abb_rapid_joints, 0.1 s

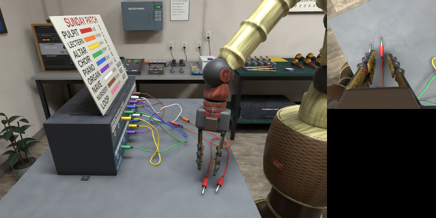R joints -7 13 31 91 12 39 -54, 616 107 67, 10 14 -99, 79 -61 -1, 32. Torso joints 183. Base. Camera 894 553 494, -27 -87 -42, -95 30 -1
MoveAbsJ [-6.9,13.1,30.7,91.0,11.5,38.9,-54.0], vmax, fine, tool0;
g_MoveTo 32.3;
Set_torso [183.4];
Set_base [0.0,0.0,0.0];

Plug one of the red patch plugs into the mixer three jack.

MoveAbsJ [-6.7,14.5,32.1,90.9,12.5,36.1,-55.0], vmax, fine, tool0;
Set_base [-0.1,0.0,0.0];
